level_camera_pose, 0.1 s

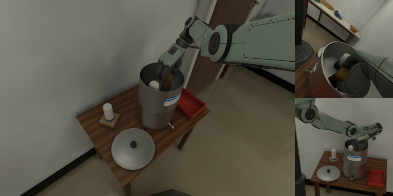R 143 521 621, 0 100 0, -81 0 -59, 40, tips 19 25 148, 31 85 150, 7 84 150, -14 52 67. Base. Camera 1434, 5 74 67, 100 -7 0
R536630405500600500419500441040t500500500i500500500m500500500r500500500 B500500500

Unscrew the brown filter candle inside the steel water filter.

R536630405500600500419500442025t501521495i499488497m500490496r500499500
